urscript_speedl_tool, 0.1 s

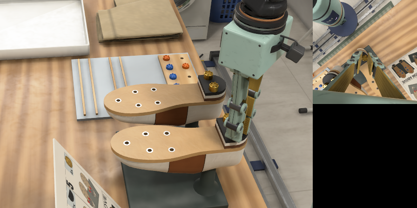R 198 660 776, 0 100 0, -58 0 -82, 20. Base. Camera 1737, 3 62 79, 100 -5 0

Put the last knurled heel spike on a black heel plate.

speedl(in_tool([-0.008, 0.011, 0.000, -0.02, 0.02, 1.51]), a=5)
rq_move(241)
set_base([0.000, 0.000, 0.00])
